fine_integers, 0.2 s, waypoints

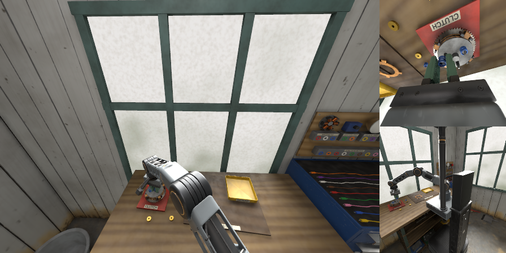R 510 383 123, 2 1 -100, 28 96 1, 17. Base. Camera 32 170 771, 89 3 -46, 4 -100 0
51019,38269,12261,4367,30950,117,1723,0,0,0

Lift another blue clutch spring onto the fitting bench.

45824,36746,9483,6773,30604,62,1132,-2,0,4
